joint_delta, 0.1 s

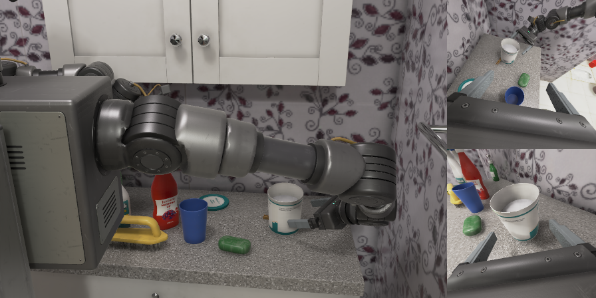R joints 29 76 -68 66 2 56 -128, 491 -568 77, 60 70 -38, 78 -61 11, 110. L joints 91 -4 -90 82 -39 7 -94, 479 -253 276, -7 -78 -62, -100 9 0, 110. Torso joints 778. Camera -600 -401 669, 94 5 -35, 4 -100 -1

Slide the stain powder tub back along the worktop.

R504499498506496493499500 L500501500501500499500500
